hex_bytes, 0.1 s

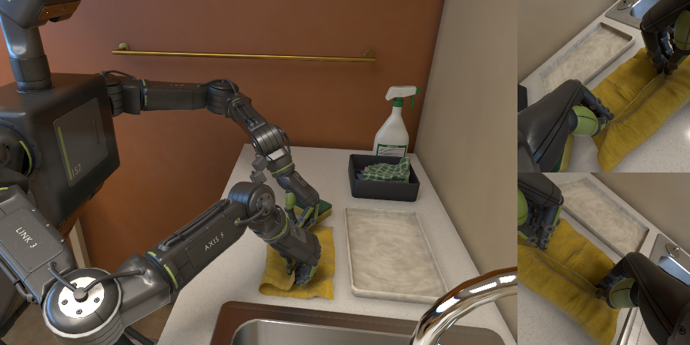R 75 545 620, -9 98 17, 99 8 7, 0, tips 14 41 125, 19 52 126, 4 51 126, -13 49 122, -28 51 109. L 93 544 761, -11 98 -13, -94 -6 34, 0, tips 12 -44 123, 22 -47 125, 4 -53 126, -13 -48 122, -28 -50 109. Base. Camera 1483, 0 46 89, 100 0 0

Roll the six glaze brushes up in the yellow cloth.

7FE81E7FF7C47FC7F3EB87F979F80980A85480380283A7FE80680E7FF80482B7FC7F67DB7FE83D80180CED280385E80880579F8038027D37FC8007C67FF8037CF7FC800800800
